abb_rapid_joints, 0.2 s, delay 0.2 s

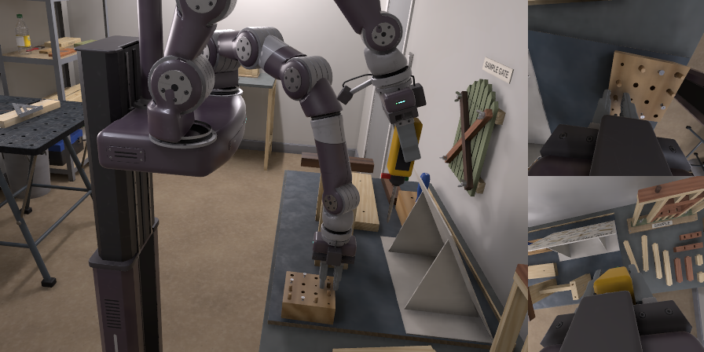R joints 0 17 5 115 1 20 0, 494 -188 1290, 38 1 -92, -1 -100 -1, 46. L joints -43 79 13 66 0 22 -49, 391 -116 914, 0 0 -100, -100 4 0, 21. Torso joints 963. Base. Camera 280 -1007 1572, -6 91 -41, 99 9 6
T_ROB_R: MoveAbsJ [-0.2,16.5,5.4,115.3,0.6,20.1,0.1], vmax, fine, tool0;
T_ROB_R: g_MoveTo 46.0;
T_ROB_L: MoveAbsJ [-42.7,78.8,13.3,65.9,0.1,21.7,-49.4], vmax, fine, tool0;
T_ROB_L: g_MoveTo 21.1;
Set_torso [962.8];
Set_base [0.0,0.0,0.0];

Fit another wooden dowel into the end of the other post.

T_ROB_R: MoveAbsJ [-0.2,16.4,5.4,115.3,0.6,20.3,0.1], vmax, fine, tool0;
T_ROB_R: g_MoveTo 36.3;
T_ROB_L: MoveAbsJ [-42.6,79.6,13.2,65.1,0.1,21.7,-49.5], vmax, fine, tool0;
